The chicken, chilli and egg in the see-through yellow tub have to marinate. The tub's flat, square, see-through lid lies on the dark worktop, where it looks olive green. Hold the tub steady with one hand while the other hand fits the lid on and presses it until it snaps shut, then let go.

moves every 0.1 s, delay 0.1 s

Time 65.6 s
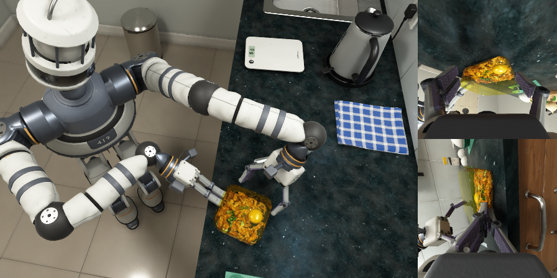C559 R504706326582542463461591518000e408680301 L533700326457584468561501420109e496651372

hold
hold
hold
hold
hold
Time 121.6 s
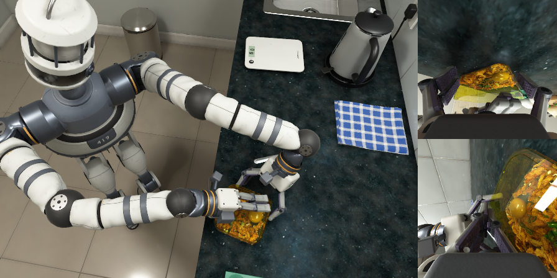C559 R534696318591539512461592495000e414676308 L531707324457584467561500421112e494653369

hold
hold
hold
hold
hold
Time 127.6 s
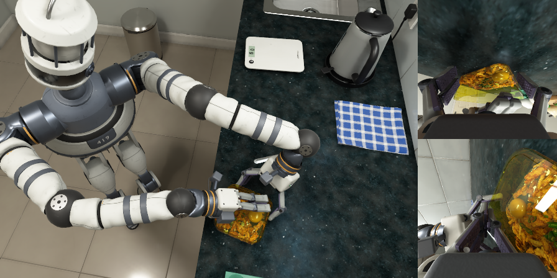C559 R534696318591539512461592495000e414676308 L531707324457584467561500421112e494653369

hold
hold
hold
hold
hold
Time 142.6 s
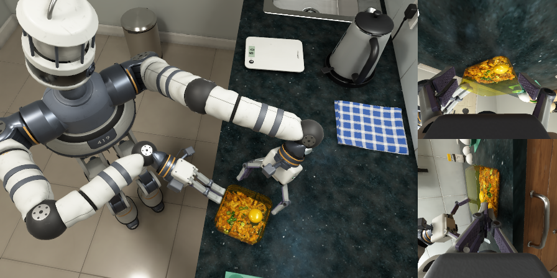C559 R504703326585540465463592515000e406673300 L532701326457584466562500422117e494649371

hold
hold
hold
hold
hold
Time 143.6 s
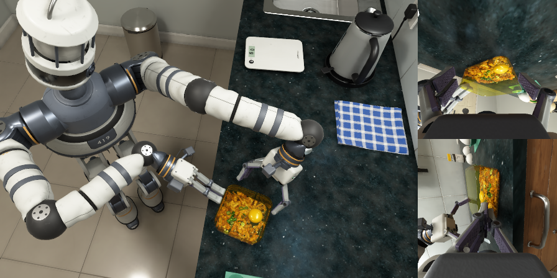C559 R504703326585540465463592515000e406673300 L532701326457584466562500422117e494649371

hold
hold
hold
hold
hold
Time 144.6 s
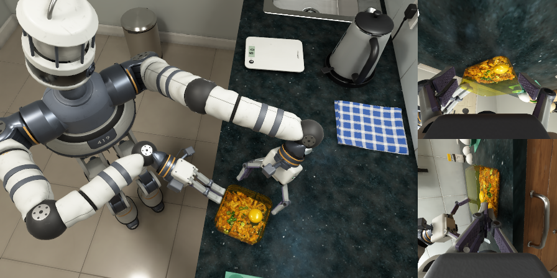C559 R504703326585540465463592515000e406673300 L532701326457584466562500422117e494649371

hold
hold
hold
hold
hold
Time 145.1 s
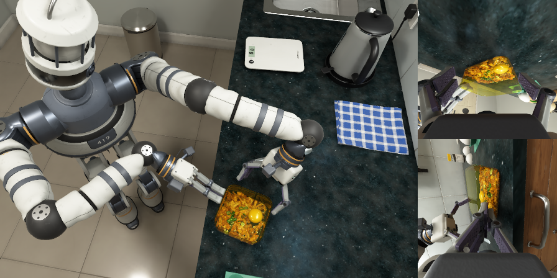C559 R504703326585540465463592515000e406673300 L532701326457584466562500422117e494649371

hold
hold
hold
hold
hold
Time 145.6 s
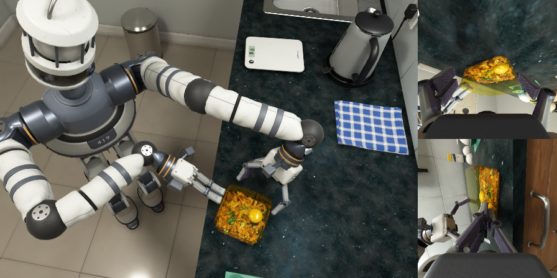C559 R504703326585540465463592515000e406673300 L532701326457584466562500422117e494649371

hold
hold
R501499499 L499499500
R501498499 L499498500
hold
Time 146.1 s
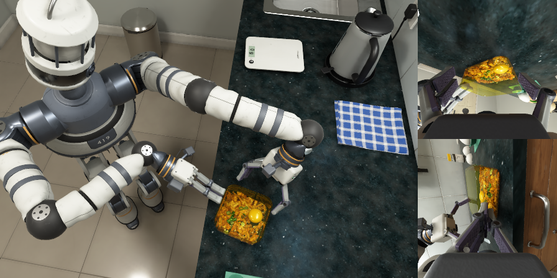C559 R504702326585540465463592515000e406673300 L532700326457584466562500422117e494649371

hold
L498501499
hold
R501501499 L498501500
L499502500
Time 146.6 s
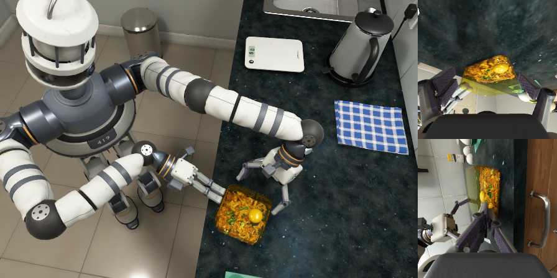C559 R504702326585540465463592515000e406673300 L532700326457584466562500422117e494649371

hold
R501501499
hold
hold
R501500499
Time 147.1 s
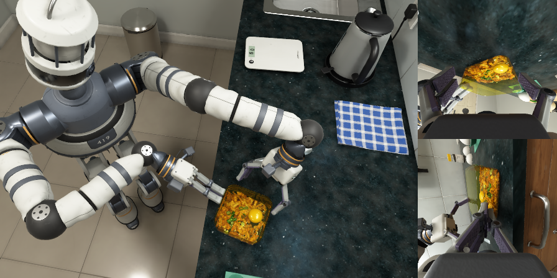C559 R504703326585540465463592515000e406673300 L532700326457584466562500422117e494649371

hold
hold
hold
hold
hold
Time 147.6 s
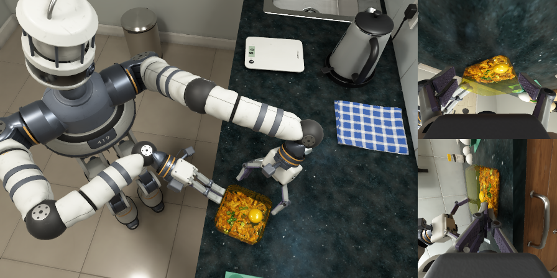C559 R504703326585540465463592515000e406673300 L532700326457584466562500422117e494649371

hold
hold
hold
hold
hold
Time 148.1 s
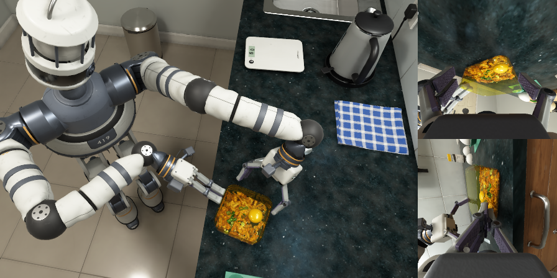C559 R504703326585540465463592515000e406673300 L532700326457584466562500422117e494649371

hold
hold
hold
hold
hold
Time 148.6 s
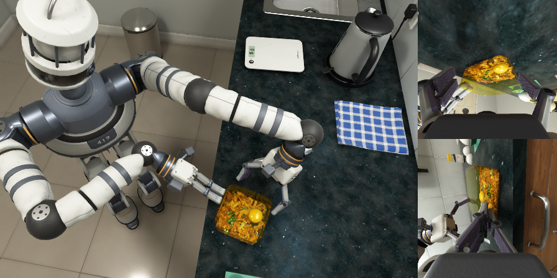C559 R504703326585540465463592515000e406673300 L532700326457584466562500422117e494649371

hold
hold
hold
hold
hold
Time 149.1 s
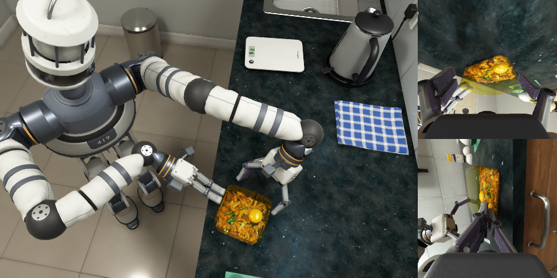C559 R504703326585540465463592515000e406673300 L532700326457584466562500422117e494649371

hold
hold
hold
hold
hold
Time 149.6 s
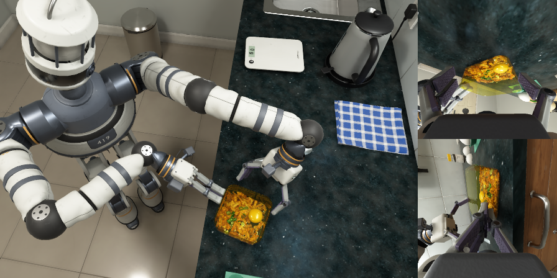C559 R504703326585540465463592515000e406673300 L532700326457584466562500422117e494649371

hold
hold
hold
hold
hold
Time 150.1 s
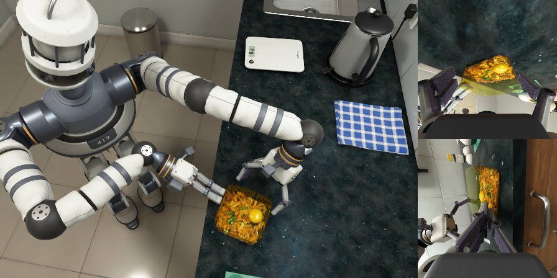C559 R504703326585540465463592515000e406673300 L532700326457584466562500422117e494649371

hold
hold
hold
hold
hold
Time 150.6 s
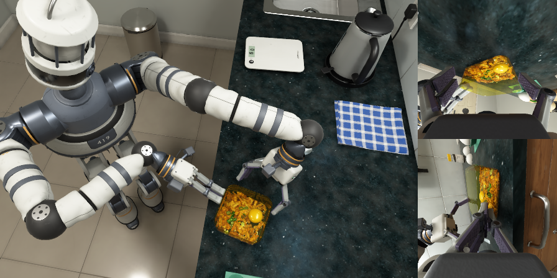C559 R504703326585540465463592515000e406673300 L532700326457584466562500422117e494649371

hold
hold
hold
hold
hold
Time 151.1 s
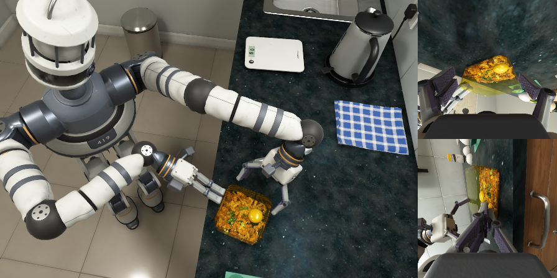C559 R504703326585540465463592515000e406673300 L532700326457584466562500422117e494649371

hold
hold
hold
hold
hold
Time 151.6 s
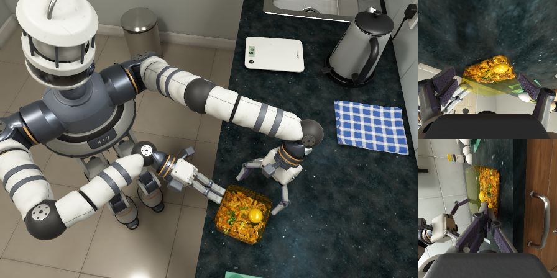C559 R504703326585540465463592515000e406673300 L532700326457584466562500422117e494649371

hold
hold
hold
hold
hold
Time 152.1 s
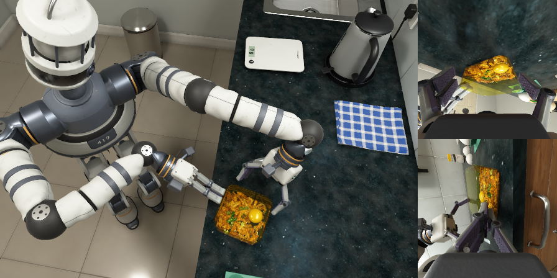C559 R504703326585540465463592515000e406673300 L532700326457584466562500422117e494649371

hold
hold
hold
hold
hold
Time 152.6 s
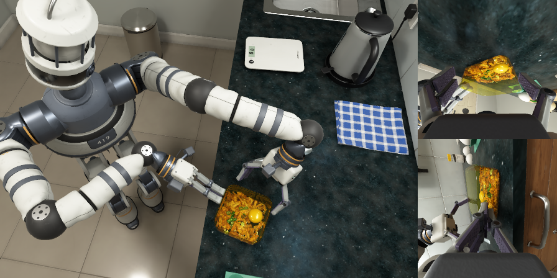C559 R504703326585540465463592515000e406673300 L532700326457584466562500422117e494649371

hold
hold
hold
hold
hold
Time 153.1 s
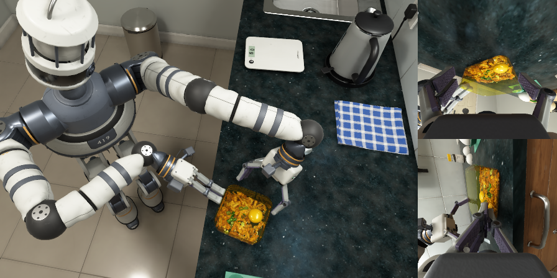C559 R504703326585540465463592515000e406673300 L532700326457584466562500422117e494649371

hold
hold
hold
hold
hold
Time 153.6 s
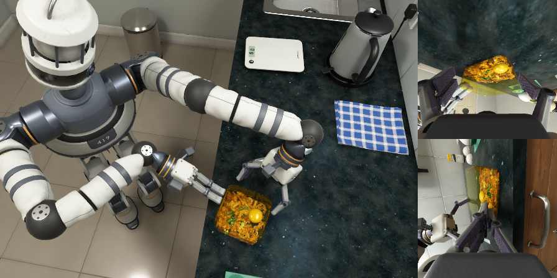C559 R504703326585540465463592515000e406673300 L532700326457584466562500422117e494649371

hold
hold
hold
hold
hold
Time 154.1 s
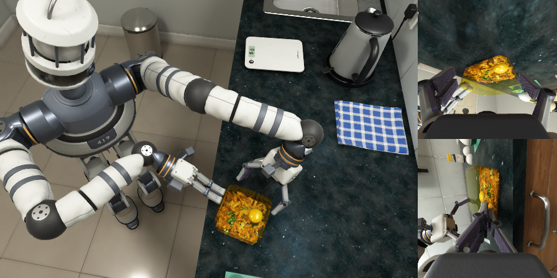C559 R504703326585540465463592515000e406673300 L532700326457584466562500422117e494649371

hold
hold
hold
hold
hold
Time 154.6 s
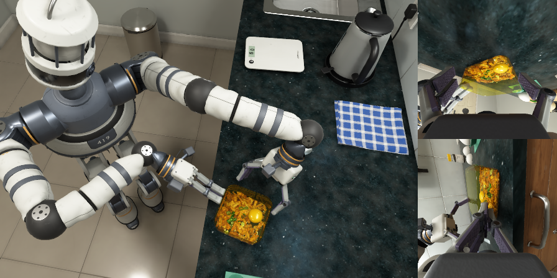C559 R504703326585540465463592515000e406673300 L532700326457584466562500422117e494649371

hold
hold
hold
hold
hold
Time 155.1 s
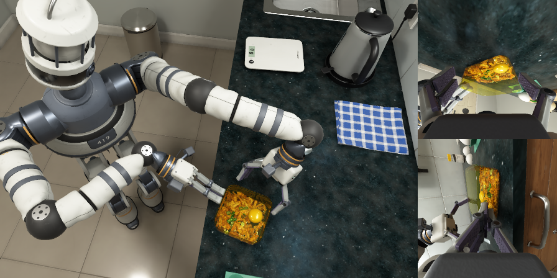C559 R504703326585540465463592515000e406673300 L532700326457584466562500422117e494649371

hold
hold
hold
hold
hold
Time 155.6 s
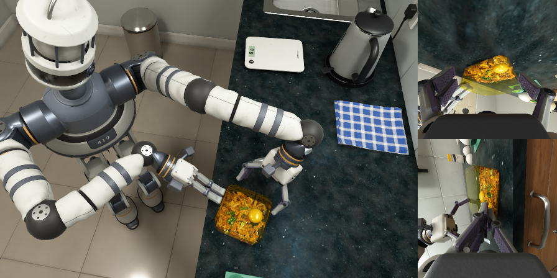C559 R504703326585540465463592515000e406673300 L532700326457584466562500422117e494649371

hold
hold
hold
hold
hold
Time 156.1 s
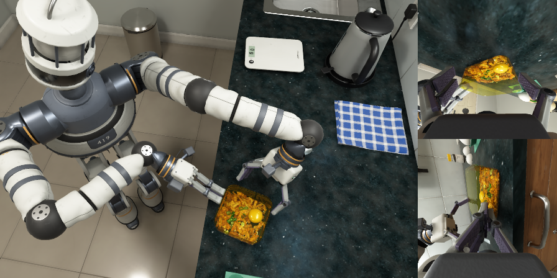C559 R504703326585540465463592515000e406673300 L532700326457584466562500422117e494649371

hold
hold
hold
hold
hold
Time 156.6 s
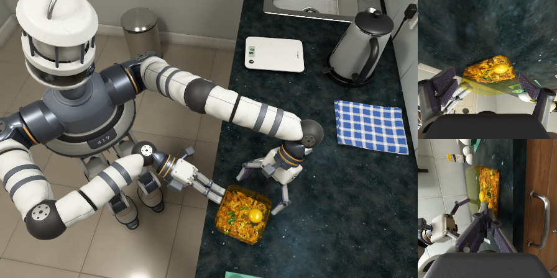C559 R504703326585540465463592515000e406673300 L532700326457584466562500422117e494649371

hold
hold
hold
hold
hold
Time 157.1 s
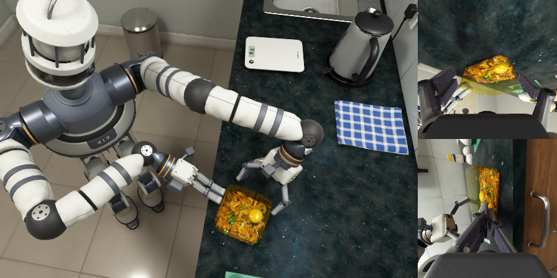C559 R504703326585540465463592515000e406673300 L532700326457584466562500422117e494649371

hold
hold
hold
hold
hold
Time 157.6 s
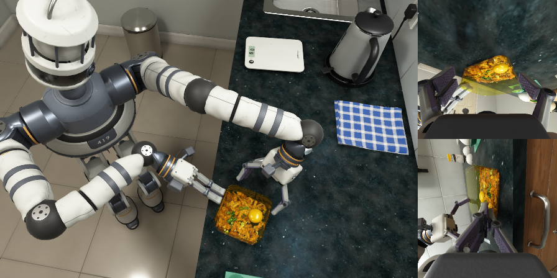C559 R504703326585540465463592515000e406673300 L532700326457584466562500422117e494649371

hold
hold
hold
hold
hold
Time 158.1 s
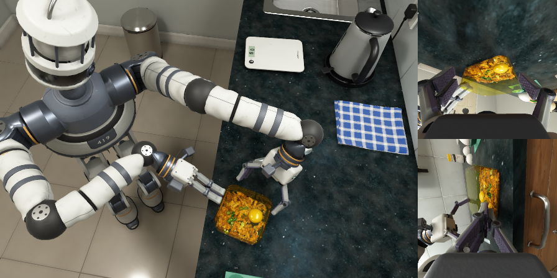C559 R504703326585540465463592515000e406673300 L532700326457584466562500422117e494649371

hold
hold
hold
hold
hold
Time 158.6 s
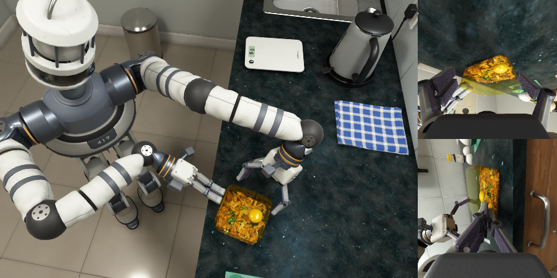C559 R504703326585540465463592515000e406673300 L532700326457584466562500422117e494649371

hold
hold
hold
hold
L499501500501501500503
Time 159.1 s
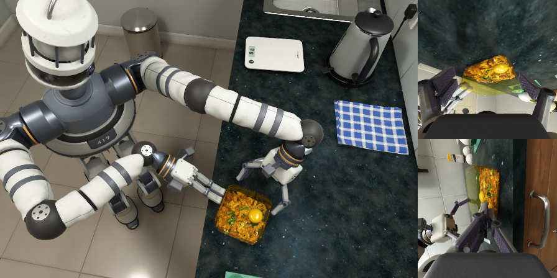C559 R504703326585540465463592515000e406673300 L532700326457584466562500422117e494649371

L500500500
hold
L501500500
hold
L502500499
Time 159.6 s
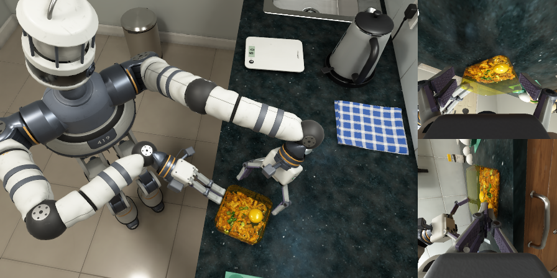C559 R504702326585540465463592515000e406673300 L532700326457584467562500421120e494650371

hold
hold
hold
hold
hold
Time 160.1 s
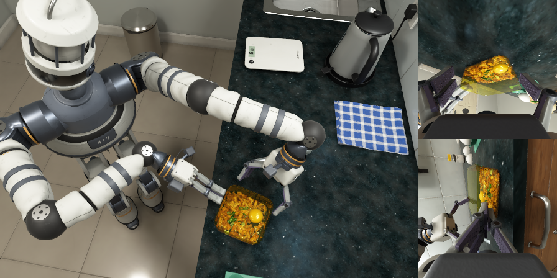C559 R504702326585540465463592515000e406674300 L532700326457584467561501421120e495650371

hold
hold
hold
hold
hold
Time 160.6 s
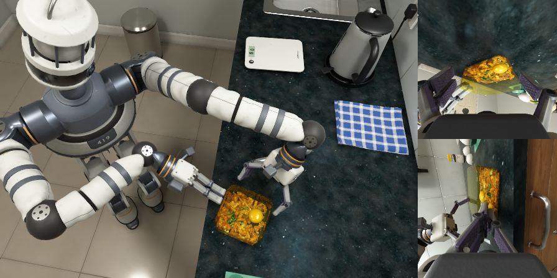C559 R504702326585540465463592515000e406674300 L532700326457584467561500421120e495650371

hold
hold
hold
hold
hold
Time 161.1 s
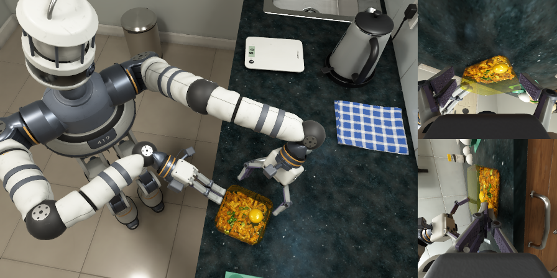C559 R504702326585540465463592515000e406674300 L532700326457584467561500421120e495650371

hold
hold
hold
hold
hold
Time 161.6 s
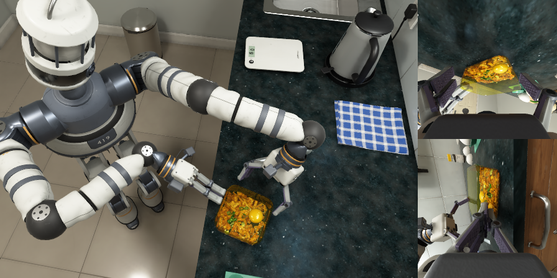C559 R504703326585540465463592515000e406674300 L532700326457584467561500421120e495650371

hold
hold
hold
hold
hold
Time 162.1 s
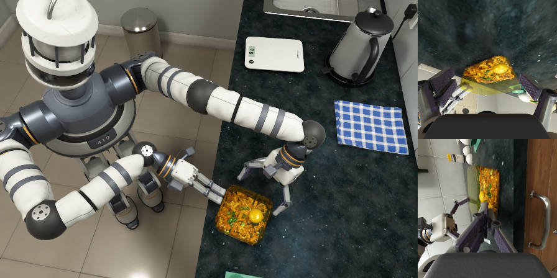C559 R504703326585540465463592515000e406674300 L532700326457584467561500421120e495650371

hold
hold
hold
hold
hold
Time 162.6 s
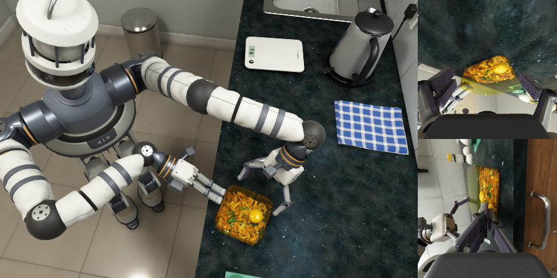C559 R504703326585540465463592515000e406674300 L532700326457584467561500421120e495650371

hold
hold
hold
hold
hold
